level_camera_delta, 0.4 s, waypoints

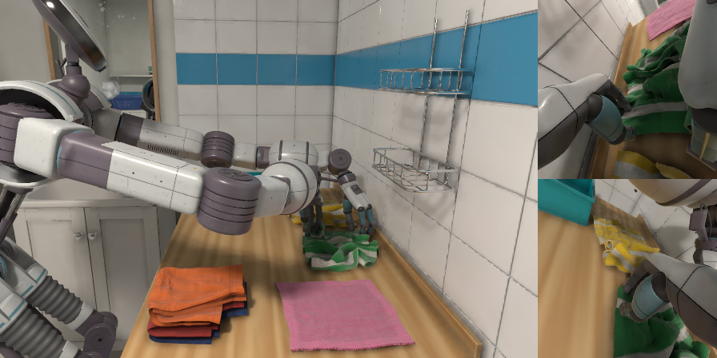R 149 521 1238, 1 100 1, 44 -2 90, 25, tips 21 37 152, 29 81 154, 6 82 154. L 317 521 1241, 8 100 3, -50 2 87, 35, tips 21 -30 153, 30 -85 154, 6 -86 154. Base. Camera 543, 0 26 96, 100 -1 0

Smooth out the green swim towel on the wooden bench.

R501504499500501500475t502523494i500484495m500490497 L501504501500500501488t500493500i500505500m500508500 B500500500
